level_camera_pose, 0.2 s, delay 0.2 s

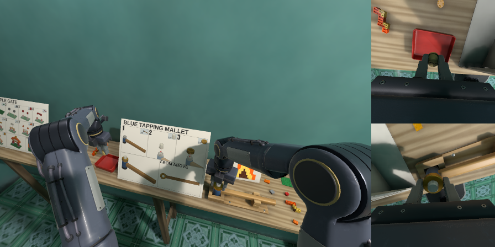R 139 600 366, 0 100 0, 88 0 -47, 39. L -411 581 539, 0 100 0, 97 0 -24, 19. Base. Camera 681, 0 60 80, 100 0 0
R535650341500600500588500453039 L397645385500600500597500476019 B500500500

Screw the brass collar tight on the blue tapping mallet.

R535650342500600500518500402030 L397645385500600500597500475000
